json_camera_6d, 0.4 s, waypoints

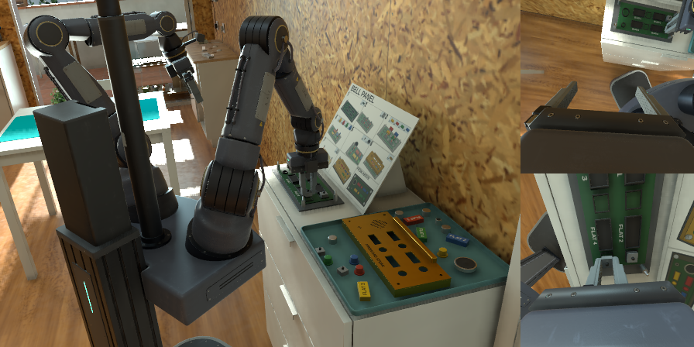R 142 49 1369, 7 90 43, 97 -16 18, 19. L -201 -245 1419, 35 80 49, 31 39 -87, 110. Base. Camera 1493, -7 -90 -43
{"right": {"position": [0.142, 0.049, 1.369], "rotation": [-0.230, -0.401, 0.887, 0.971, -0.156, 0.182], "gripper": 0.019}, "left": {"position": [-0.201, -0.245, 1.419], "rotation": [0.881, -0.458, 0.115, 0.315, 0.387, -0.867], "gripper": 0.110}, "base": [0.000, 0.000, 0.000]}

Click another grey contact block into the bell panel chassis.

{"right": {"position": [0.142, 0.058, 1.372], "rotation": [-0.231, -0.401, 0.887, 0.971, -0.156, 0.182], "gripper": 0.000}, "left": {"position": [-0.200, -0.245, 1.419], "rotation": [0.881, -0.458, 0.115, 0.315, 0.388, -0.866], "gripper": 0.110}, "base": [0.000, 0.000, 0.000]}
